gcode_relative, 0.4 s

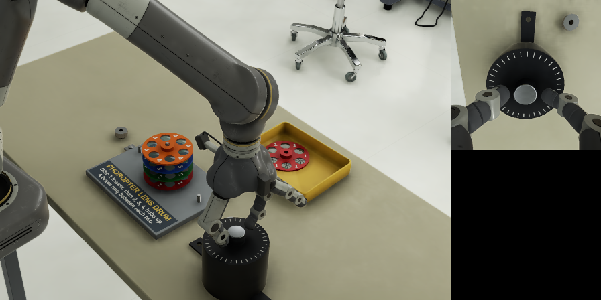R 302 -438 128, 0 0 -100, 99 -11 0, 42, tips 0 -34 176, 30 125 157, 0 31 178, -30 125 157. Camera -417 -1040 1043, 59 52 -62, 68 -73 3

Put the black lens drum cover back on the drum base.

G91 G1 X-0.2 Y0.4 Z-3.9 A0.0 B0.0 C0.0 S40.5
M100 (thumb) 0.0 3.0 0.0
M100 (middle) 0.0 -2.6 -0.5
